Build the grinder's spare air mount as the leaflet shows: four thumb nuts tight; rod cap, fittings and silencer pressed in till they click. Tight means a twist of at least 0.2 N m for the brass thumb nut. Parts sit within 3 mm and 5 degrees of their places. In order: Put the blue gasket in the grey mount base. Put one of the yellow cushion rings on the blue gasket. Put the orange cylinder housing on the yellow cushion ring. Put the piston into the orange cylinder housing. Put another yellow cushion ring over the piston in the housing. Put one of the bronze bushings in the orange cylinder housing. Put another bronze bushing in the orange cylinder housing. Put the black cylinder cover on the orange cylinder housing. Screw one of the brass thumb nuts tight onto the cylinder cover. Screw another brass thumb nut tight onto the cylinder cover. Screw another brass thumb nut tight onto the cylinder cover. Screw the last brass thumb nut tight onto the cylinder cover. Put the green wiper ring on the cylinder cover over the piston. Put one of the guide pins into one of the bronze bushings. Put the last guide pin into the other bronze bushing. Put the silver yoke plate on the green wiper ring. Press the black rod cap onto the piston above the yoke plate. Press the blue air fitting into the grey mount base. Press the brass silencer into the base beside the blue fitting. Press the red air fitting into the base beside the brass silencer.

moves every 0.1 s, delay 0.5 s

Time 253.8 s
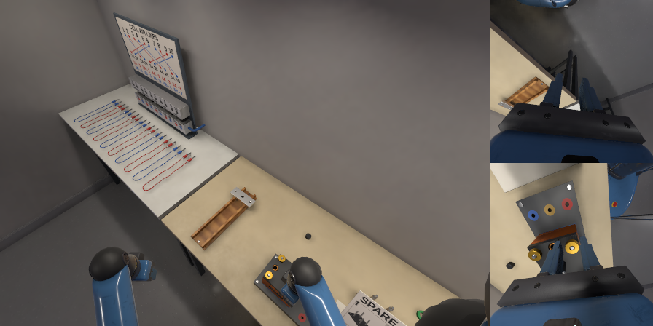C548 R538711295500600500433500426034e562651219 L423694307501598518400501501034e451655223

R500500500500449500500
R500500500500449500500
R500500500500449500500
R500500500500448500500
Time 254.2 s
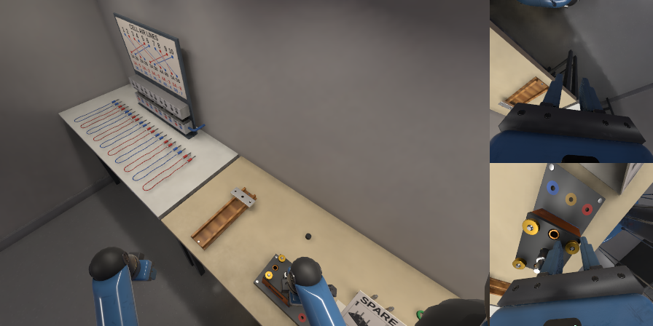C548 R538711295500600500506500400034e562651219 L423694307501598518400501501034e451655223

R500500500500451500483
R500500500500464500500
R500499500500479500500
R500499500500497500500
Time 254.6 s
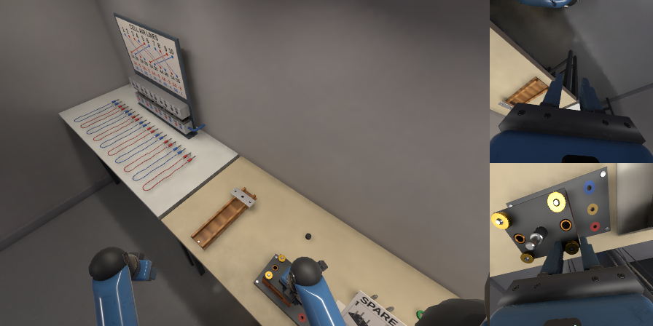C548 R538711295500600500574500433034e562651219 L423694307501598518400501501034e451655223

R500499500500515500500
R500499500500533500500
R500499500500545500500
R500499500500550500490
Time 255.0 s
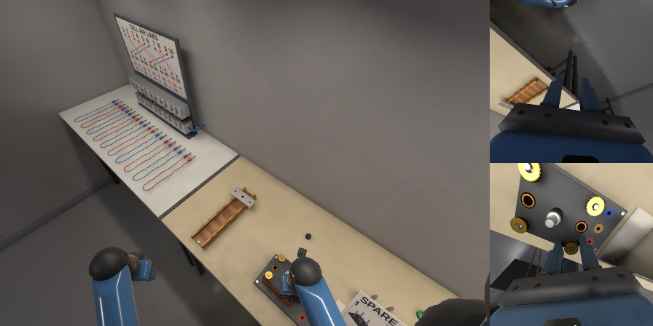C548 R538711295500600500600500496026e562651219 L423694307501598518400501501034e451655223

R500499500500551500500
R500499500500552500500
R499499500500552500500
R499500500500551500500
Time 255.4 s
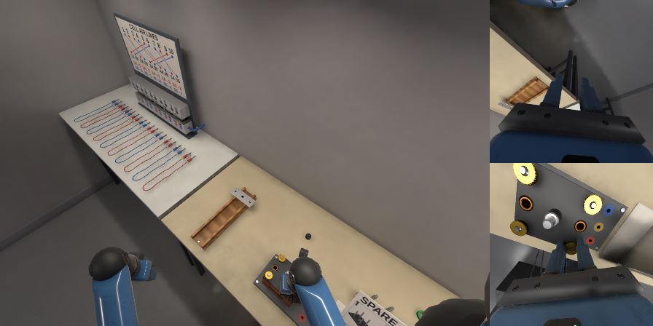C548 R538711295500600500597500477023e562651219 L423694307501598518400501501034e451655223

R499500501500551500500
R499500501500551500500
R499500501500551500500
R499500501500552500500
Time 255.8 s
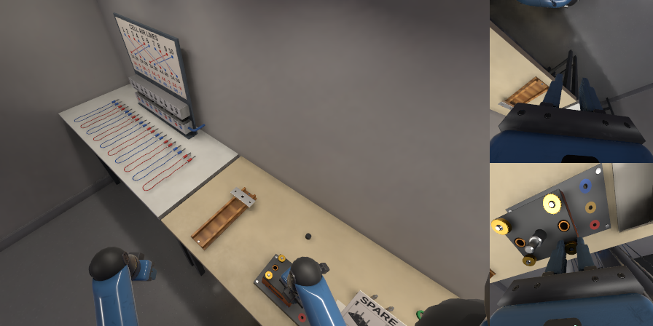C548 R538711295500600500553500415023e562651219 L423694307501598518400501501034e451655223

R499500502500551500500
R499500502500551500500
R499500502500552500500
R500500502500551500500
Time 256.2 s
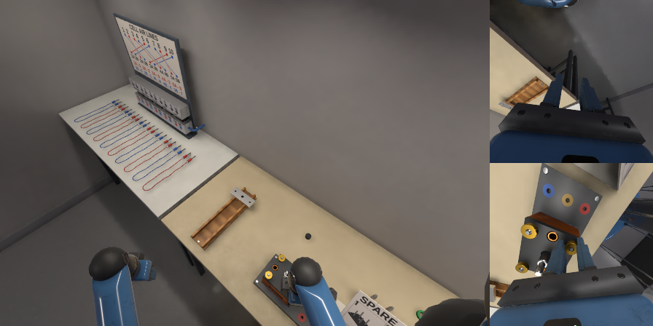C548 R538711295500600500478500403023e562651219 L423694307501598518400501501034e451655224

R500500502500551500500
R500500502500552500500
R500500502500552500500
R500500502500551500500
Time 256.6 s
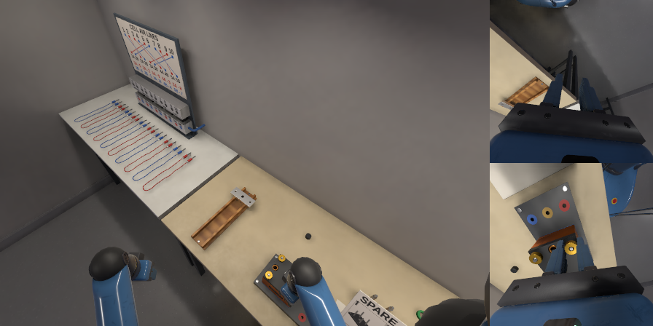C548 R538711295500600500415500447023e562651219 L423694307501598518400501501034e451655224

R500500502500551500500
R501500502500551499500
R501500502500551499500
R501500501500552499500
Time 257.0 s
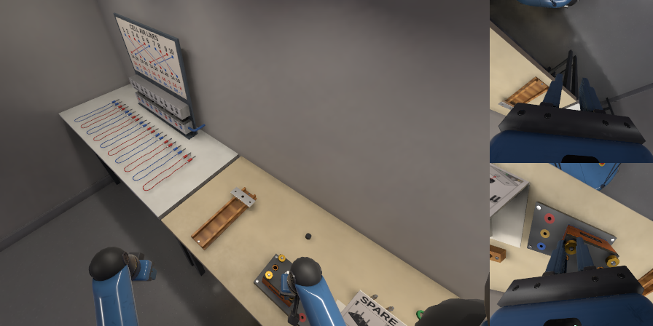C548 R538711295500600500403500524022e562651219 L424694307501598518400501501034e451655224

R501500501500552499500
R501500501500551499500
R501500501500551499500
R501500501500551500500
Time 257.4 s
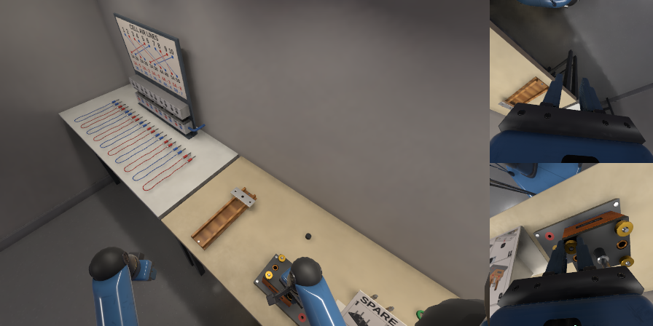C548 R538711295499600500448500585022e562651219 L423694307501598518400501501034e451655224

R501500501500549500514
R501500501500537499512
R501500501500523499500
R501500501500511500500
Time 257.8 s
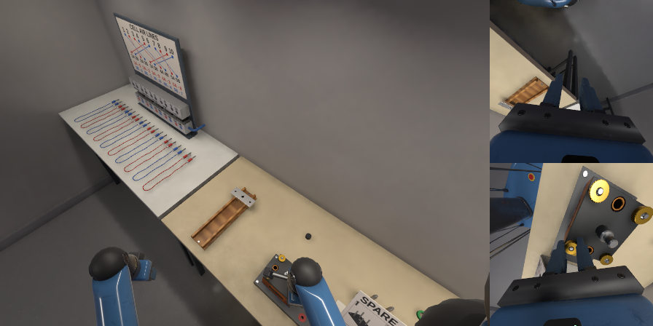C548 R538711295499600500524500597022e562651219 L424694307501598518400501501034e451655224

hold
R500500500
hold
hold
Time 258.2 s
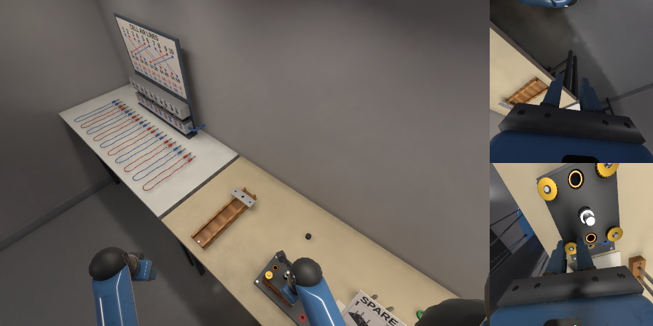C548 R538711295500600500580500560022e562651219 L424694307501598518400501501034e451655224

hold
R500500500500491500500
R500500500500481500500
R500499500500467500500
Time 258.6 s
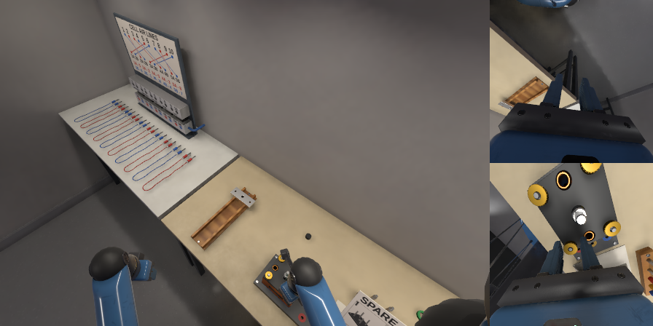C548 R538711295500600500586500551034e562651219 L423694307501598518400501501034e451655223

R500499500500455500500
R500500500500450500500
R500500500500449500500
R500500500500449500500
R500500500500449500500
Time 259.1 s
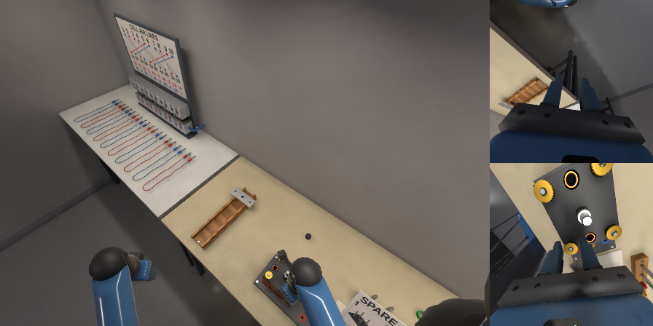C548 R538711295500600500578500563034e562651219 L423694307501598518400501501034e451655223

R500500500500449500500
R500500500500449500500
R500500500500449500500
R500500500500448500500
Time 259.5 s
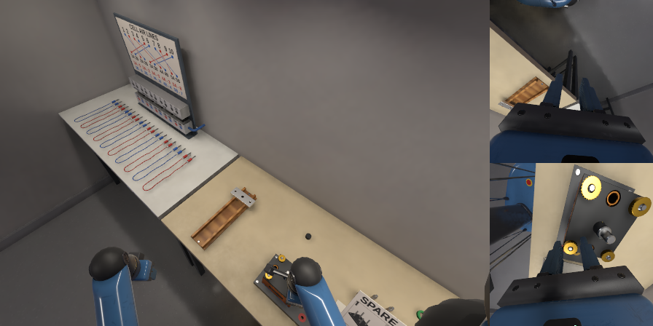C548 R538711295500600500515500599034e562651219 L423694307501598518400501501034e451655223

R500499500500448500500
R500499500500449500500
R500500500500449500500
R500500500500449500500
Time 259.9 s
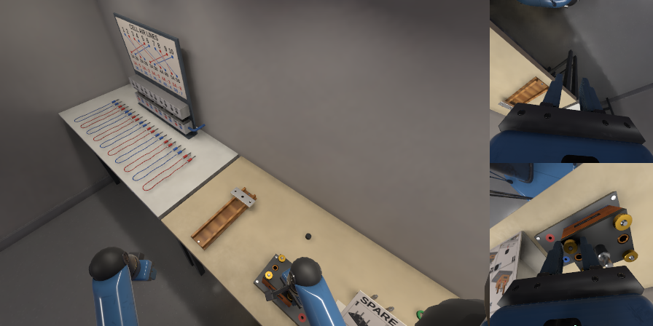C548 R538711295500600500441500581034e562651219 L423694307501598518400501501034e451655223

R500500500500449500500
R500500500500448500500
R500500500500448500500
R500499500500449500500
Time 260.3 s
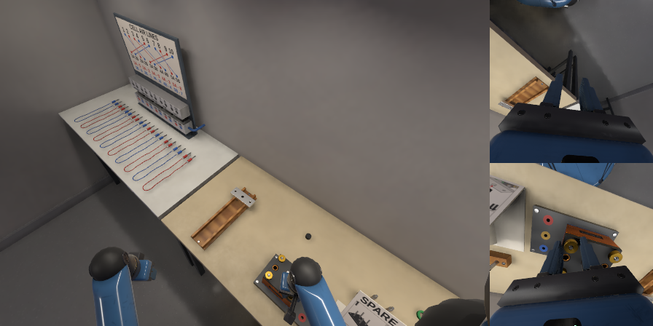C548 R538711295500600500401500515034e562651219 L423694307501598518400501501034e451655223

R500499500500449500500
R500500500500449500500
R500500500500449500500
R500500500500449500500
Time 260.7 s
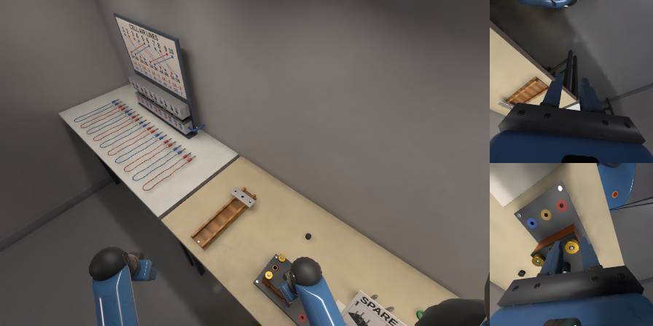C548 R538711295500600500420500440034e562651219 L423694307501598518400501501034e451655223

R500500500501449500500
R500500499501448500500
R500500499500448500500
R501500500500449500500
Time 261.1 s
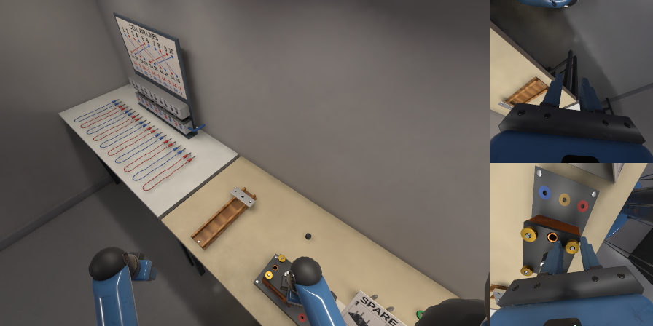C548 R538711295500600500486500401034e562651219 L423694307501598518400501501034e451655223

R500500500500449500500
R500499500500451500483
R500499500500463500500
R500500500500479500500
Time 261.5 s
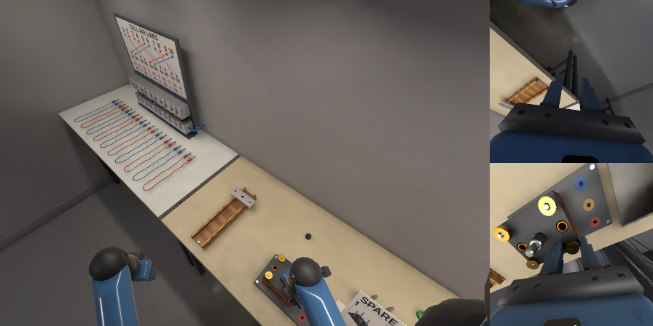C548 R538711295500600500560500420034e562651219 L423694307501598518400501501034e451655223

R500500500500498500500
R500500500500515500500
R500500500500532500500
R500500500500545500500
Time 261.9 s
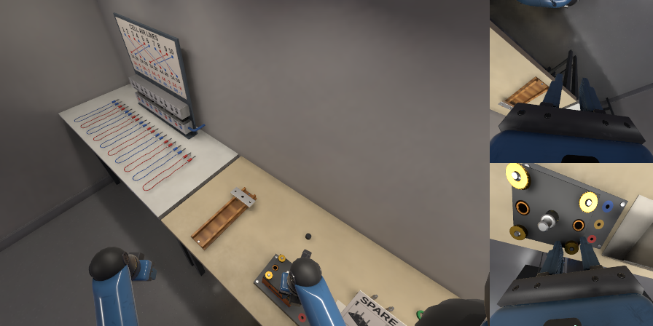C548 R538711295500600500599500485034e562651219 L423694307501598518400501501034e451655223

R500500500500550500500
R500500500500552500500
R500500500500552500500
R500500500500551500492
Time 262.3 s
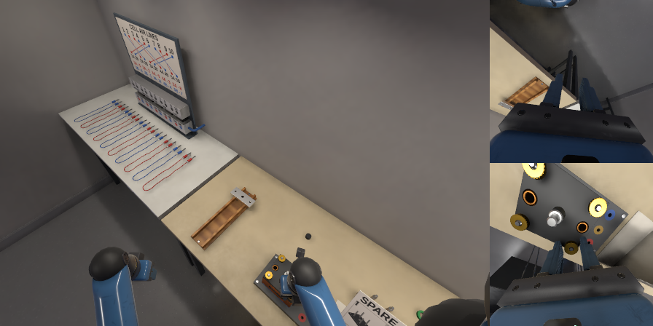C548 R538711295500600500600500492034e562651219 L423694307501598518400501501034e451655223

R499500501500551500500
R499500501500552500500
R499500501500551500500
R499500501500551500500
